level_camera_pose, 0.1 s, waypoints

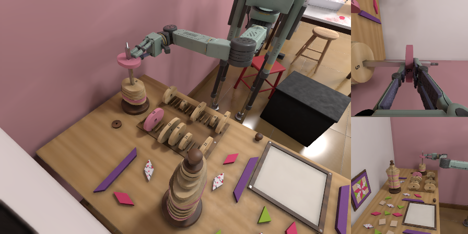R -142 445 700, -59 2 -81, -1 -100 -2, 15. Base. Camera 695, 4 76 65, 100 -6 0
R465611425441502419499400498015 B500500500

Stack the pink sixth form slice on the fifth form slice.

R465632425442502419499400498008
